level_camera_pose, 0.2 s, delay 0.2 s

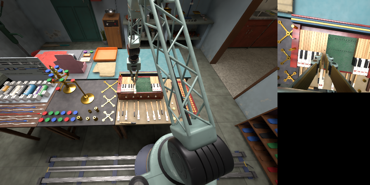R -43 785 730, 0 100 -3, 100 0 3, 11. Base. Camera 1000, 0 81 59, 100 0 0
R489696432500600497600500503011 B500500500

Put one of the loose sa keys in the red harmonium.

R493701448500600500600500503000
